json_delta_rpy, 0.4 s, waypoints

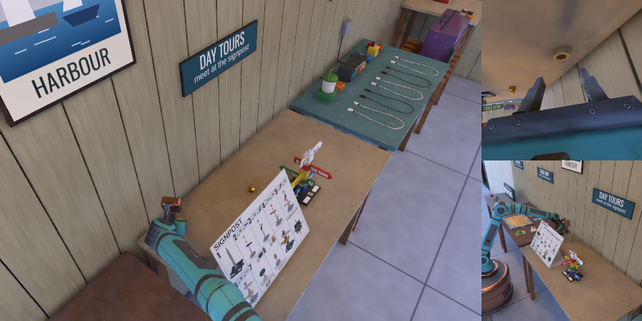R 923 -349 79, 39 -62 -68, 84 54 0, 60. Base. Camera 249 167 1203, 43 -58 -70, -79 -61 2

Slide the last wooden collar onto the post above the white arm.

{"arm": {"position": {"x": 20.7, "y": -27.0, "z": -42.0}, "rotation": {"roll": -0.6, "pitch": -0.3, "yaw": -0.6}}}
